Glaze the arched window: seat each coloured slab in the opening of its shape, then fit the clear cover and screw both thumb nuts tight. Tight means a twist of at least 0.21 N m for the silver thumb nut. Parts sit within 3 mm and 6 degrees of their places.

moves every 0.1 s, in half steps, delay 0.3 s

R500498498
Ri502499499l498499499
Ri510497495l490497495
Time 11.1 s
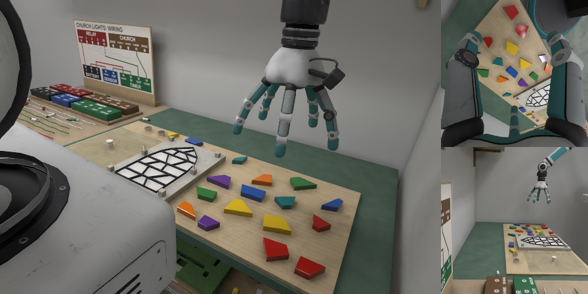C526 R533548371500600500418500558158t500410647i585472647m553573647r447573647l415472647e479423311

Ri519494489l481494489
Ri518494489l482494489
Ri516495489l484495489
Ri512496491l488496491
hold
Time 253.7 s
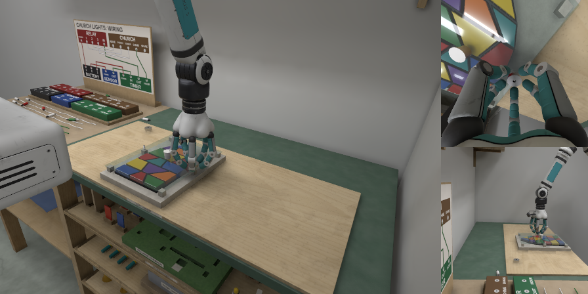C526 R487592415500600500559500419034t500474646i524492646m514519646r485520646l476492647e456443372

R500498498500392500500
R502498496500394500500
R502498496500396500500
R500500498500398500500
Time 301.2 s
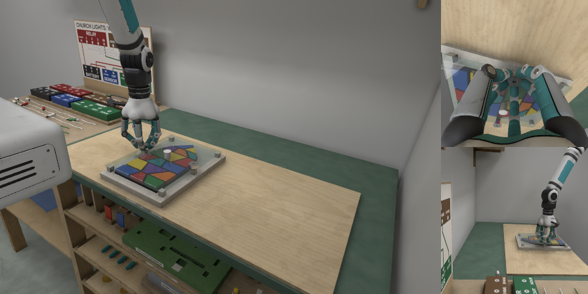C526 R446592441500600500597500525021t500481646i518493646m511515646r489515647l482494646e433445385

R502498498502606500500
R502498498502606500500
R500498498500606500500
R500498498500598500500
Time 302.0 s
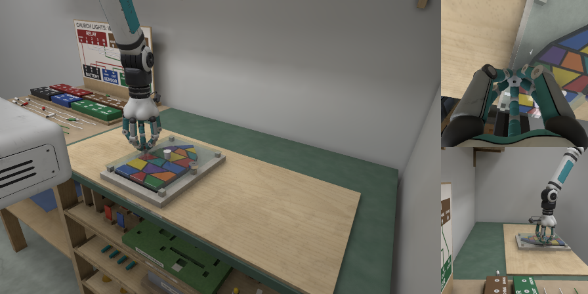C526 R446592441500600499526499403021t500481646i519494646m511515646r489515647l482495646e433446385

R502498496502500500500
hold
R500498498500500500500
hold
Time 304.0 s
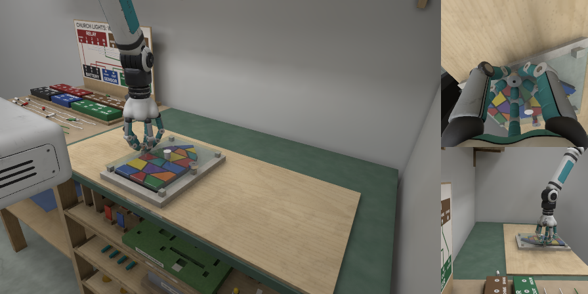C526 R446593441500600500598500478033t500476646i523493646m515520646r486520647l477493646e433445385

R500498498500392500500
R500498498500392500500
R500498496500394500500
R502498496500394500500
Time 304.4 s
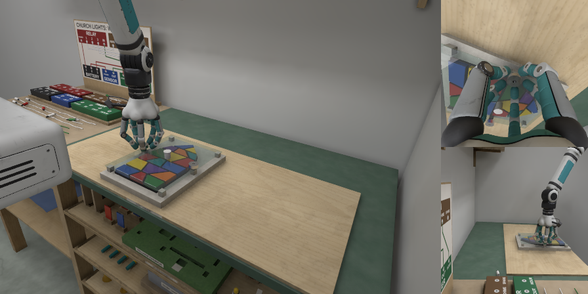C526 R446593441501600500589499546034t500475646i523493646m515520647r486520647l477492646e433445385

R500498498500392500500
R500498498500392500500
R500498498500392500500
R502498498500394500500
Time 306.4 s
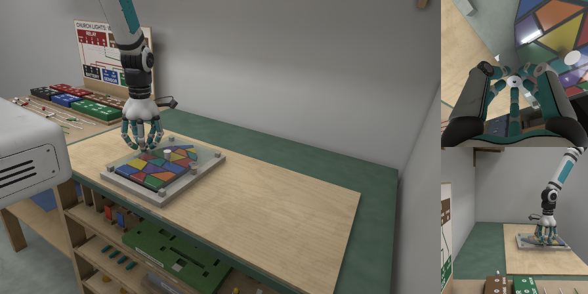C526 R446593441500600500456500410034t500475646i523493646m515520647r486520647l476492646e433446385

R500498496500510500500t500506500i494502500m496495500r503495500l505502500
R500498498502514500500t500505500i496501500m497496500l509503500
R500498498502518500500t500505500i495501500m497496500r503495500l504502500
R500498498500532500500t500499500i495501500m499500500r501499500l505502500
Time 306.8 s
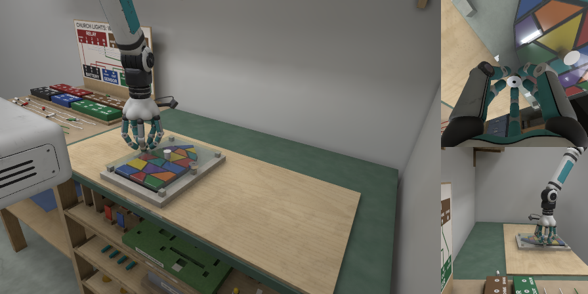C526 R446593441500600499454499411031t500477646i522493646m514519647r486519647l477492646e434446385

R500498498500550500500t500502499i498501499m497498498r502496498l503501498
R500498498500574500500t500506497i494503496m495494496r504492495l508502496
R500498498500594500500t500507496i492503494m494492495r505491494l510502494
R500498498500604500500t500507496i490504494m494492495r506490494l510503494
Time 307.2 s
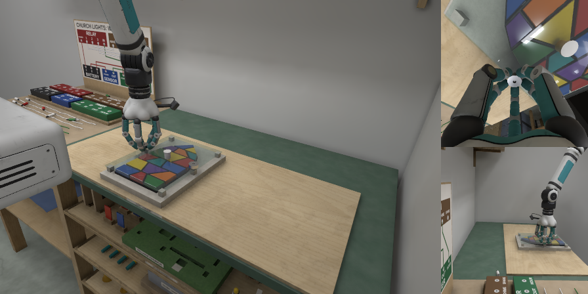C526 R446592441500600500437500422025t500479647i518493648m512516647r489517648l481495647e433445385

R500496498500608500500t500508496i489504494m493491494r506490494l511503494
R502496496500608500500i489505494m492490494r506489494l512503494
R502496498502606500500
R500496498502606500500
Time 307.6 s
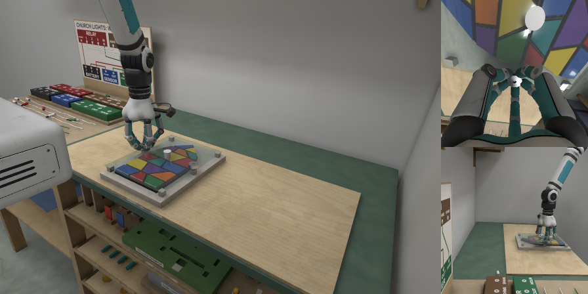C526 R446593441500600500402500481023t500481646i518493646m512515646r490516646l482495646e433446385

R500496498500606500500
R500496498500606500500
R500496498500608500500
R500496498500608500500
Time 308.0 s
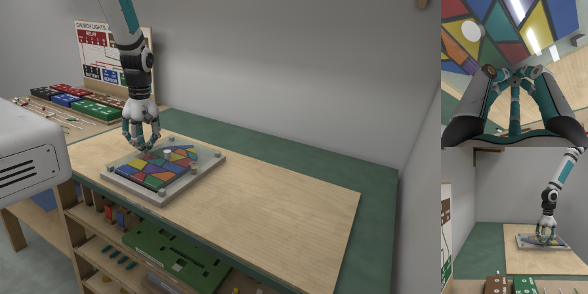C526 R446593441500600500412500548022t500481646i518493646m511515646r490516646l482495646e433445385

R500496498500606500500
R500496498500606500500
R500496498502606500500
R500496498502608500500
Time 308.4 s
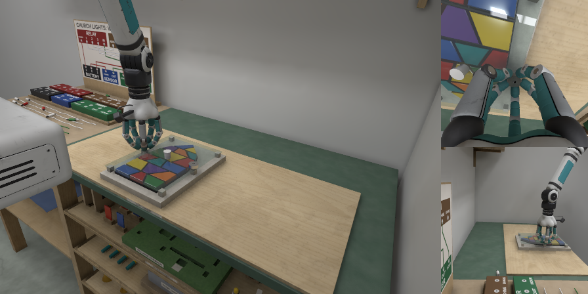C526 R446593441500600500483500599022t500481646i518493646m511515646r490516646l482495646e433446385

R500496498500608500500
R500496498500606500500
R500496498502606500500
R500496498502606500500t500509496i491506495m494490494r506488494
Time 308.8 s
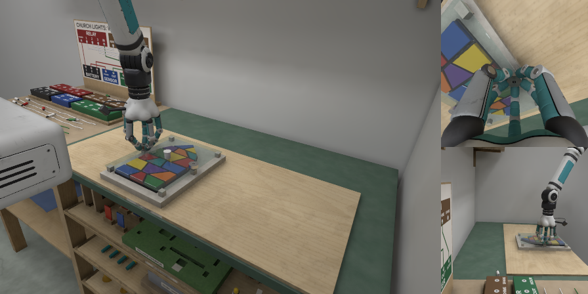C526 R446593441501600500550500587022t500481646i517493646m511515646r490516646l482495646e433446385

R500496498500606500500
R500496498500608500500
R500496498502608500500
R500496498502606500500
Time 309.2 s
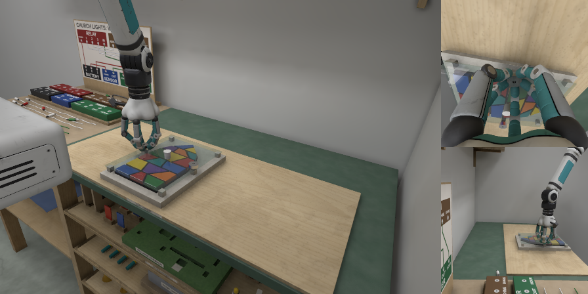C526 R446593441501600500599499516022t500481646i518494646m511515646r489516647l482495646e433446385

R500496498502606500500
R500496498500606500500
R500496498500606500500
R500496498500600500500
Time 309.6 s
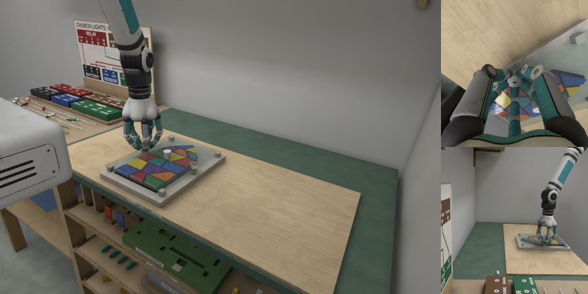C526 R446593441500600500586499449022t500481646i518494646m511515646r489517647l482495646e433446385

R500496498502588500500
R500496498502560500500
R500496498500526500500
R500496498500506500500
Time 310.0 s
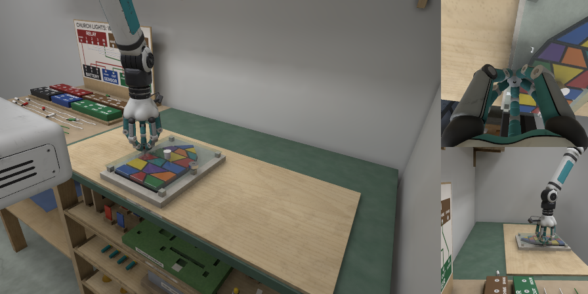C526 R446593441500600499518499402022t500481646i518494646m511515646r489516647l482495646e433446385

hold
Rt500507496i492504496m494491495r505489494l511503495
R500496498500496500500t500503498i496502498m497496497r502495497l505501497
R500496498500490500500t500499500i499500500m500499500r500500501l500500499
R500496498500482500500i501500500m501500500r500501500l499500500
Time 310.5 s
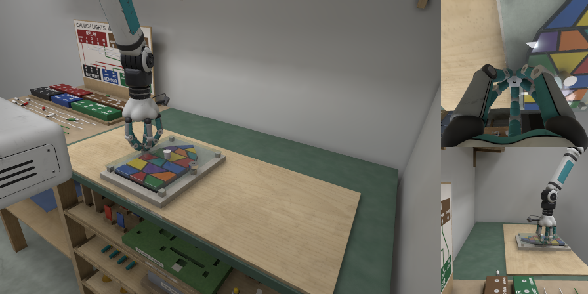C526 R446593441500600500499500400022t500481646i518494646m511515646r489516647l482495646e433446385

R500496498500474500500m501500500
R500496498502454500500t500499500i501500499m501500499r500500499l499500500
R500498498502428500500i501499499m501500499r499501499l499500500
R500498496500408500500t500496500i503499500m502502499r497503500l496499500
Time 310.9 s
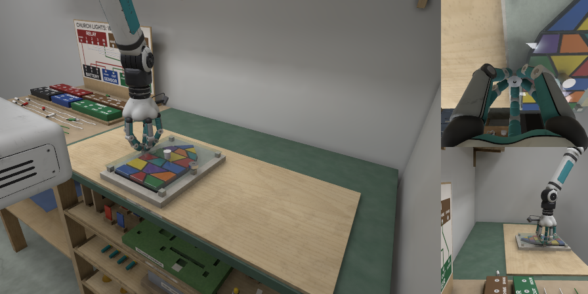C526 R446593441500600499506499400025t500480647i519494647m512517647r489518648l481494646e433446385

R500498496500398500500t500497500m502502499r498503500
R500498498500394500500r498502500l497499500
R502498498500392500500t500499500m501501500
R502498496500392500500i501500500r499500500l499499500
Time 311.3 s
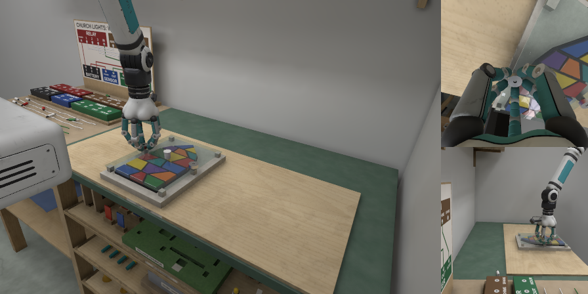C526 R446592441500600500553500415029t500478647i521493646m513518646r488519647l479494647e433445385

R502498496500392500500m500500501
R500498498500392500500
R500498498500392500500
R500498496500394500500
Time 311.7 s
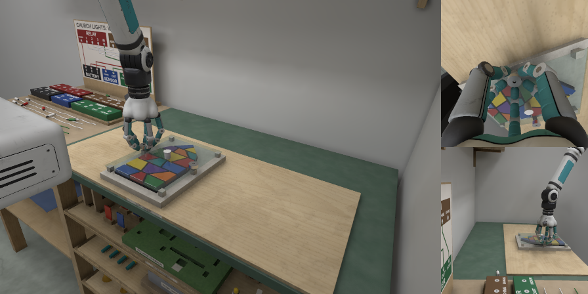C526 R446593441500600500598500478034t500476647i523493647m515520646r486521647l477493647e433445385

R500498496500394500500
R500498498500394500500
R502498498500394500500
R502498498500396500500
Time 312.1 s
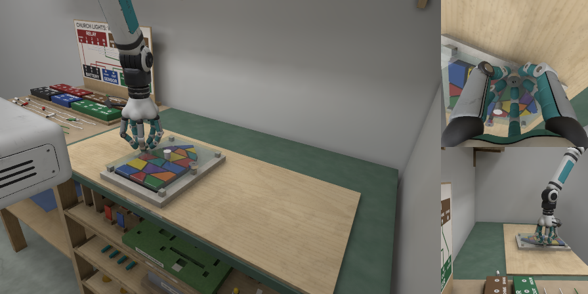C526 R446593441500600500584499555034t500475647i523493646m515520647r486520647l476493647e433445385

R500498498500398500500
R500498498500398500500
R500498496500396500500
R500498496500396500500
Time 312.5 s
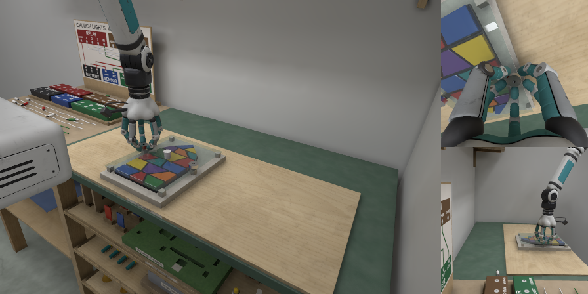C526 R446593441500600500529500596034t500475647i523493646m515520647r486520647l476493647e433445385

R500498498500398500500
R502498498500398500500
R502498498500398500500
R500498496500398500500
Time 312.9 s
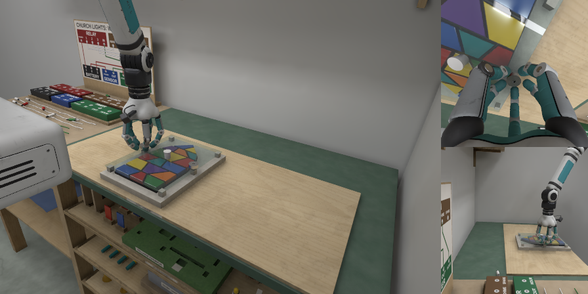C526 R446593441500600500446500584034t500475647i523493646m515520647r486520647l476493647e433445385

R500498496502396500500
R500498498502394500500
R500498498500394500500
R500498498500394500500
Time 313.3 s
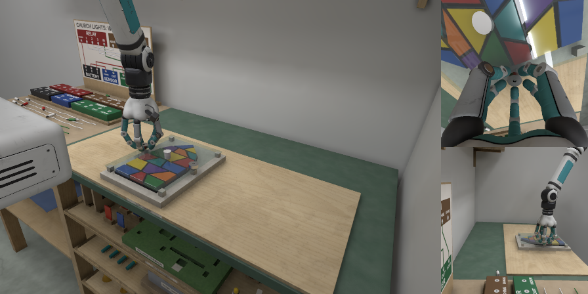C526 R446593441499600500406500533034t500475647i523493646m515520647r486520647l476493647e433446385

R502498498500394500500
R502498496500406500500
R500498496502422500500
R500498498502452500500
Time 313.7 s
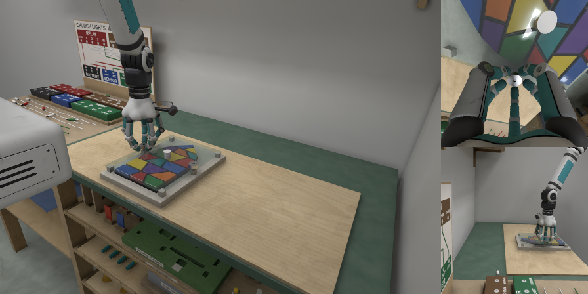C526 R446593441499600500410499457034t500475647i523493646m515520647r486520647l476493647e433446385

hold
hold
hold
R500498496500506500500t500503500i497501500m497497500r502497500l503501500
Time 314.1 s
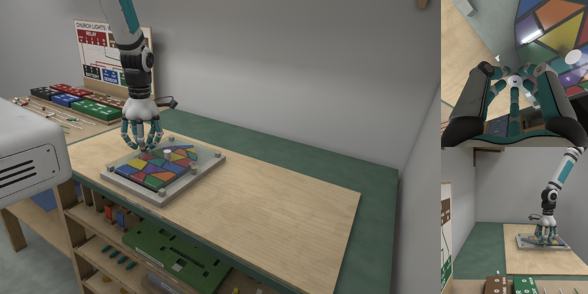C526 R446593441500600500454500411034t500475647i523493646m515520647r486520647l476493647e433446385

R500498496500512500500t500505500i495501500m496496500r503495500l505501500
R500496498500514500500t500505500m496496500
R502496498500518500500t500505500i495502500m496495500r503495500l505502500
R500498498500532500500t500500499i500501500m499499499r503495500l505502500
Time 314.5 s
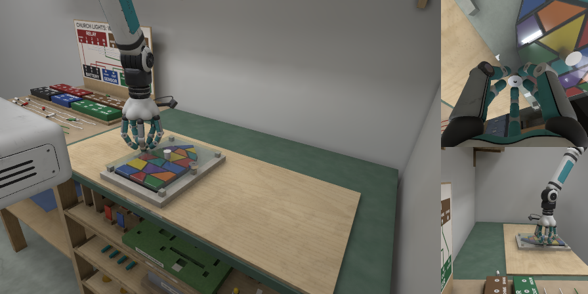C526 R446593441500600500455500411033t500476647i523493647m514519647r486520647l477493647e433446385

R500498498500548500500t500501499i498501499m498497498r501498499l501501499
R500500498500574500500t500505498i493502497m495493496r504495496l505501497
R502500496500596500500t500509497i488504494m492489494r505491494l509502495
R502498496500604500500t500510495i487505492m492488493r506490493l511503494
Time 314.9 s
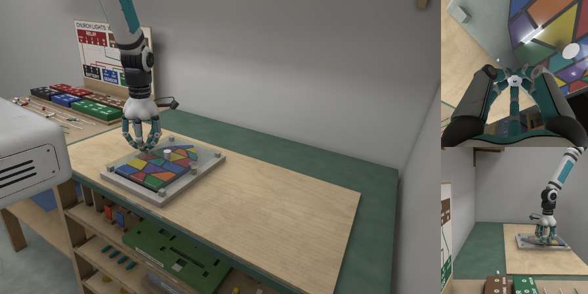C526 R446592441500600500445500417025t500480647i519493647m512517648r488516648l481494647e433446385

R500498496500606500500i487505493r507489494
R500498496500608500500
R500498496500608500500r507490494
R500498496500606500500
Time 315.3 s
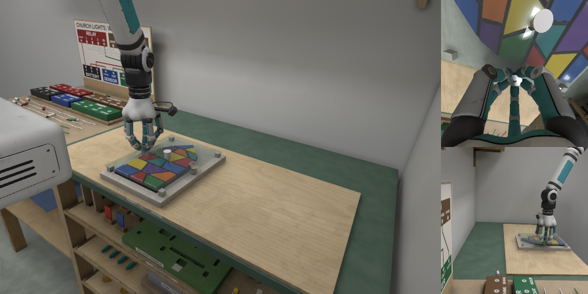C526 R446593441500600500404500471022t500480647i518494647m511516647r489515646l483494646e433446385

R500498496500606500500
R500498496500606500500
R500498496500608500500
R500498496500608500500m495488494
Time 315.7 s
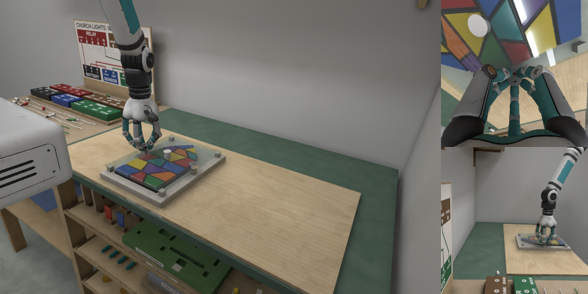C526 R446593441500600500412500548022t500481646i518494647m511516647r489515647l483494646e433446385

R498498496500606500500
R498498498500606500500
R500498498500606500500
R500498498500608500500
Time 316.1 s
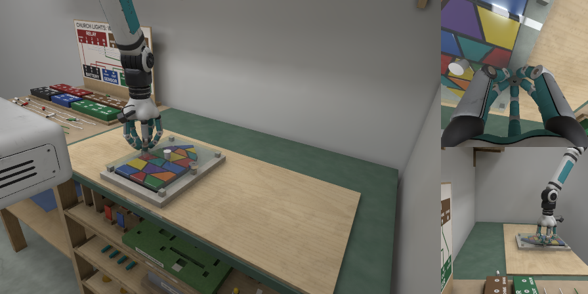C526 R446593441500600500473500596022t500481646i518494646m511516647r490515647l483494646e433446385

R498498498500608500500
R498498498500606500500
R500498498502606500500
R500498498502608500500t500509496m495487494r506489494
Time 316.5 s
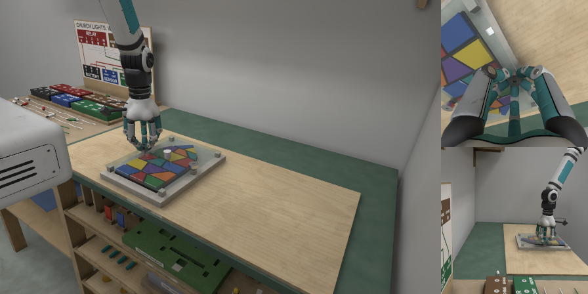C526 R446593441500600500550500587022t500481646i518494646m511516647r490515647l483494646e433446385

R500498498500608500500
R500498500500606500500
R500498500502606500500
R500498498502606500500
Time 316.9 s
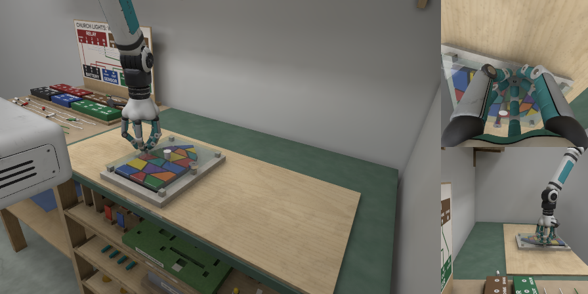C526 R446593441500600500597500525022t500481646i518494647m511516647r490515647l483494646e433446385

R500498498500608500500
R502498500500608500500
R502498500500606500500
R502498498502598500500
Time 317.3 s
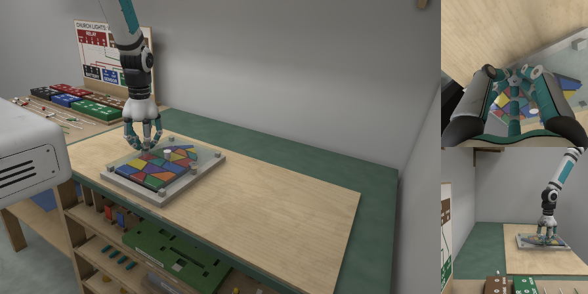C526 R446593441500600500586500449022t500481647i518494647m511516647r489515647l483494646e433446385

R502498498502586500500
R502498498500560500500
R502498498500526500500
R502498498500506500500
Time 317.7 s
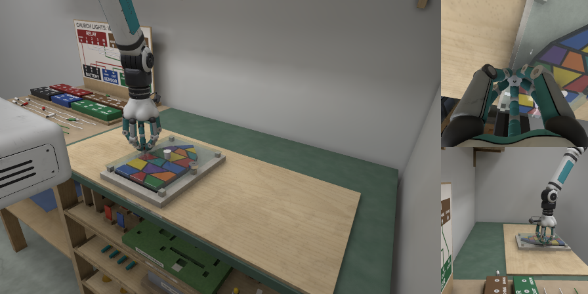C526 R446593441500600499526500403022t500480647i518493647m511515647r489515647l483494646e433446385

Ri488504493m496487493r506489493
Ri488504494m495488494r505489494l509504495
R502498498502496500500t500504498i494502497m498494497r503495497l505502498
R502498498502490500500t500499500i500501500m500500501r500501500l501500500
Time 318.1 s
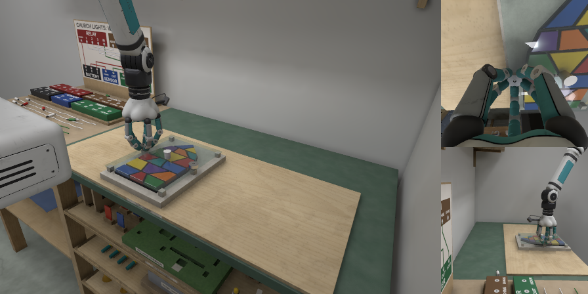C526 R446593441500600500499500400022t500480647i518493647m511515647r489515647l483494646e434446385

R502498498500480500500i501500500m501500500l499500500
R502498498500472500500m501500500r500501500
R502498498500452500500t500499500i501499500m501500499l499500499
R502498498500428500500t500498500i502499500m501500500r499501500
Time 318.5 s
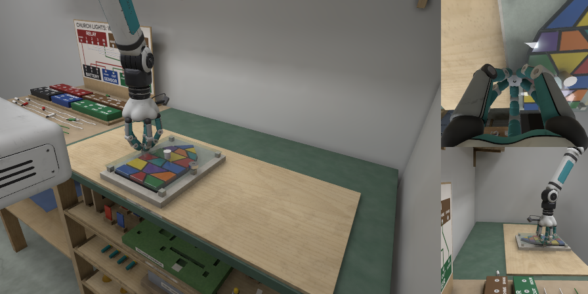C526 R446593441500600500501500400023t500480647i519493647m511516648r489515647l482494647e434446385

R500498496500408500500t500496500i504498500m503503499r498503499l496500499
R500498496500400500500r498504499
R500498498500396500500
R500498498500396500500i501500500l499500501
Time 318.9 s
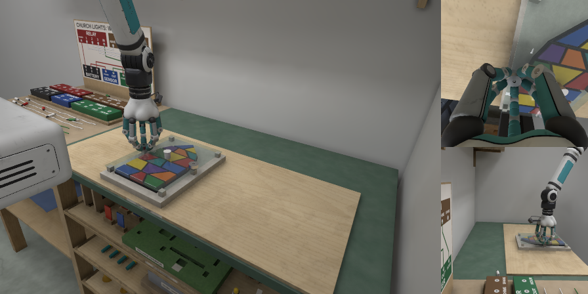C526 R446593441500600499536500407027t500478647i520493647m512517647r487517647l480492647e434446385

R500498498500396500500l499500501
R502498496500394500500
R502498496500394502500
R502498498500396502500
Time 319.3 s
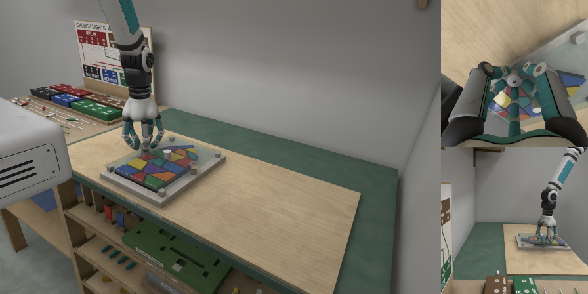C526 R446593441500600499590499457034t500475647i523492647m515520647r486520646l477492646e433446385

R500498498500396500500
R500498498500396500500r500499500
R500498498500396500500
R502498498500396500500
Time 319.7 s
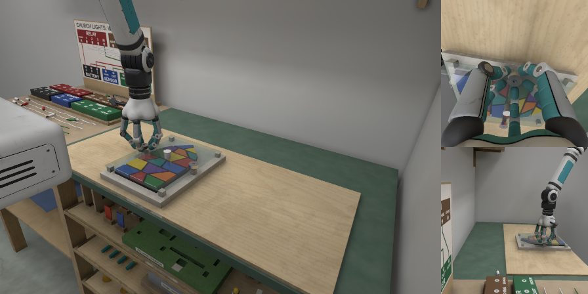C526 R446593441500600499597500524034t500475647i524492647m515520647r485521646l476492647e433446385

R500498496500394500500
R500498496500394500500
R500498498500396500500
R500498498500396500500
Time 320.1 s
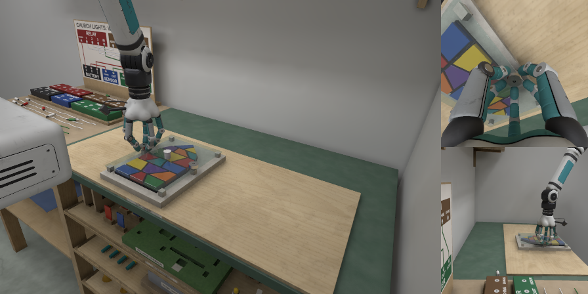C526 R446593441501600500552500585034t500475647i524492647m515520647r485520646l476492647e433446385

R500498498500396500500
R502498496500396500500
R502498496500396500500
R500498498500394500500
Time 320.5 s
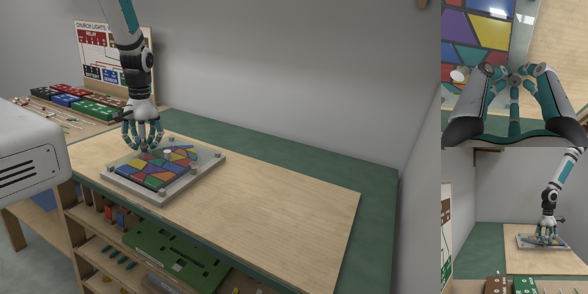C526 R446593441501600500477500597034t500475647i524492647m515520647r485520646l476492647e433446385

R500498498500394500500
R500498498500396500500
R500498498500396500500
R500498498500396500500
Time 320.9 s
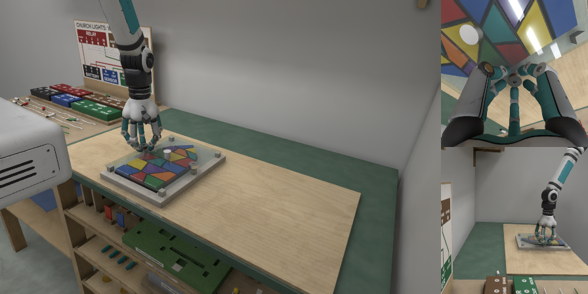C526 R446593441500600500410500544034t500475647i524492647m515520647r485520646l476492647e433446385

R500498496500402500500
R502498496500412500500
R502498498500434500500
R500498498500468500500
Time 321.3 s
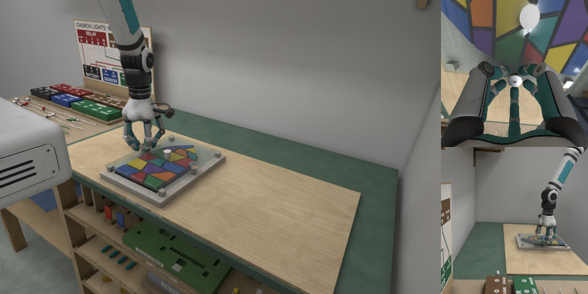C526 R446593441500600500405500468034t500475647i524492647m515520647r485520646l476492647e433446385

hold
hold
hold
R502498498500506500500t500504500i497502500m498497500r502498500l503501500
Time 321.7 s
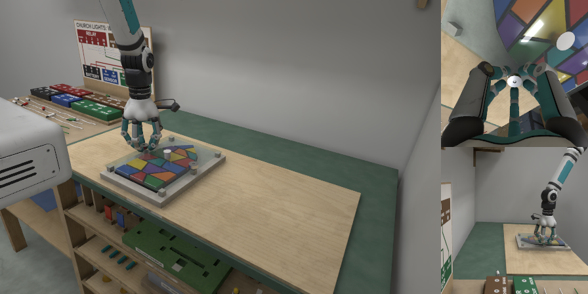C526 R446593441500600500430500429034t500475647i524492647m515520647r485520646l476492647e433446385

R502498498500512500500t500506500i495502500m497496500r504495500l505501500
R500498496500514500500i495502500m497496500r503496500l505502500
R500498496502518500500t500506500i494502500m497495500r503496500l505502500
R500498498502532500500t500501500i494502500m497495500r499500500l505502500
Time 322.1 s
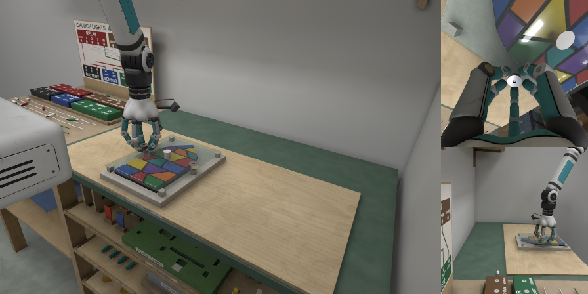C526 R446593441500600500428500430031t500477647i522493647m514519647r486519646l478493647e433446385

R500498496500550502500t500504498i495501498m497496498r502496498l504501498
R500498496500572502500t500510494i488504492m492490492r507488493l512503493
R500500498500592500500t500514492i483507489m489486489r511484490l517505489
R500498498500602500500t500513493i485507490m490487490
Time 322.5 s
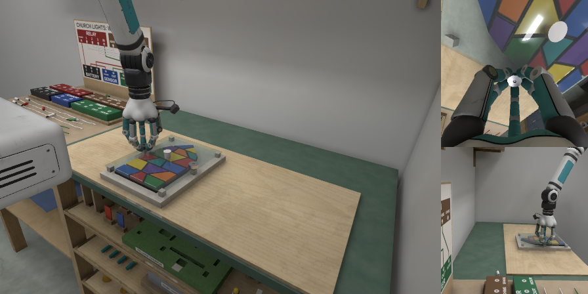C526 R446593441500600500416500446025t500480648i518494648m512516648r488517647l481494648e433445385

R500496498500604500500t500514492i482508488m488485489r511483488l519505488
R500496498500604500500t500516491i480509486m486483487r512480486l522505486
R500496498500604500500r511480486
R500496498500604500500
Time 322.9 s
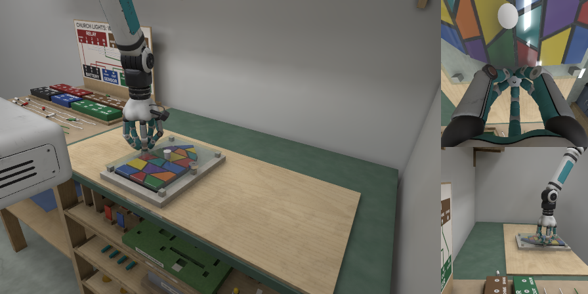C526 R446593441500600500400500501022t500481647i517493646m511515646r490516646l482495646e434446385

R502496498500604500500
R502496498500604500500
R502496498500604500500
R502496498500604500500
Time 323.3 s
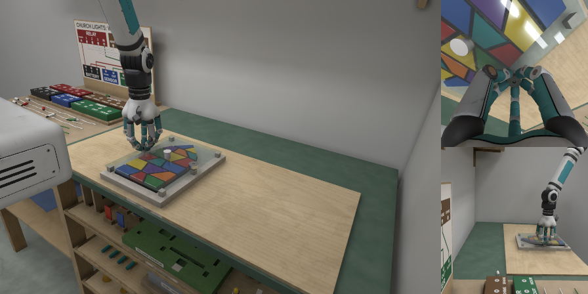C526 R446593441500600500429500571021t500482646i516494646m511515646r490516646l482495646e433446385

R502496498500606500500i481510487r510479487
R502496498500606500500
R502496498502604500500
R502496498502604500500
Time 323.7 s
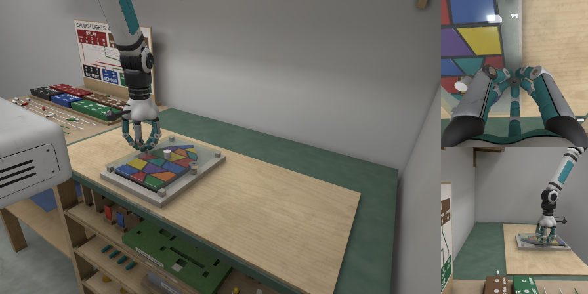C526 R446593441500600500499500600021t500482646i516494646m511515646r490516646l482495646e433446385

R502496498500602500500
R502496496500594500500
R502496496500584500500
R502496496500568500500i481511487r510479486l522504486
